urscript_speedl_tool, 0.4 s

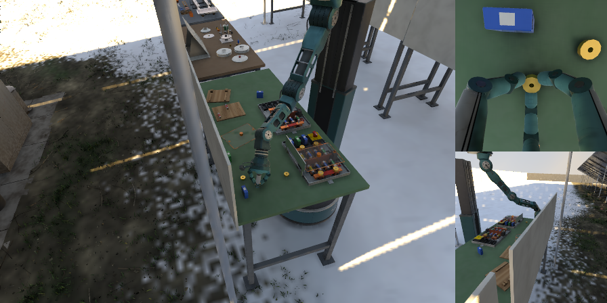R 55 1009 825, -11 99 -11, 16 13 98, 20, tips 0 -18 151, 16 9 152, -16 9 151. Base. Camera 1890, -6 69 72, 100 9 0

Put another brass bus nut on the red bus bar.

speedl(in_tool([-0.018, 0.024, -0.146, 0.07, -0.11, -0.81]), a=5)
rq_move(245)
set_thumb([0.000, 0.001, -0.001])
set_index([-0.002, -0.001, -0.002])
set_middle([0.002, -0.001, -0.001])
set_base([0.000, 0.000, 0.000])
